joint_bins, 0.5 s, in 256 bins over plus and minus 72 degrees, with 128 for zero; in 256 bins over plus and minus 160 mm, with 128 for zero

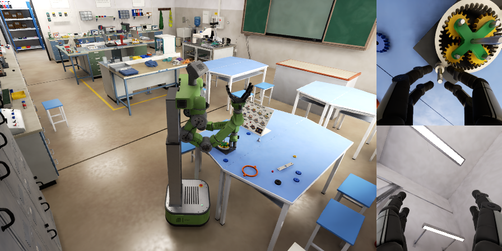R joints 5 -32 80 97 -4 47 -9, 325 -241 763, -9 -9 99, -99 -8 -9, 126, tips 18 -74 147, 18 74 147, -18 74 147, -18 -74 147. L joints -19 -24 57 75 127 139 52, 413 82 49, -1 0 -100, 7 100 0, 27, tips 19 22 146, 18 -21 146, -18 -19 146, -18 19 146. Torso joints 690. Base. Camera 19 -1499 1233, -1 86 -51, 100 1 0

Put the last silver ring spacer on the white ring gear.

128 128 128 128 128 128 128 255 128 128 128 128 128 128 128 128 128 128 128 128 128 127 130 128 127 130 127 95 128 137 128 128 121 128 128 120 129 128 137 129 128 128 128 128
